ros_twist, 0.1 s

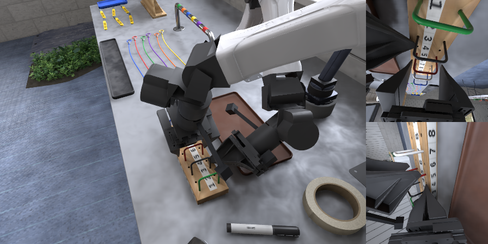R 362 49 878, 87 1 -49, -49 -9 -87, 0. L 401 14 897, 0 -43 -90, 100 -5 3, 66. Camera 523 352 1340, -22 -68 -70, -92 39 -9

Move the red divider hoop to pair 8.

right_twist: {linear: {x: 0.000, y: 0.000, z: 0.000}, angular: {x: 0.00, y: 0.00, z: 0.00}}
right_gripper: {position: 0.000}
left_twist: {linear: {x: -0.003, y: 0.002, z: -0.014}, angular: {x: 0.00, y: 0.00, z: 0.00}}
left_gripper: {position: 0.066}
